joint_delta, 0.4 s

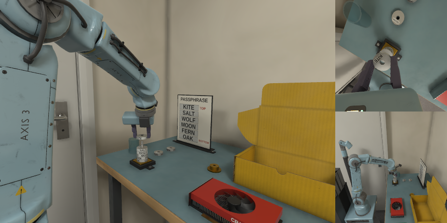R joints 4 0 26 113 -3 55 136, 436 186 966, 27 27 -93, 71 -70 0, 38. Torso joints 319. Base. Camera 74 -295 1125, 69 71 -12, 72 -69 1

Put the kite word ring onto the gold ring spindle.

R497512501531515449511462 B500500500
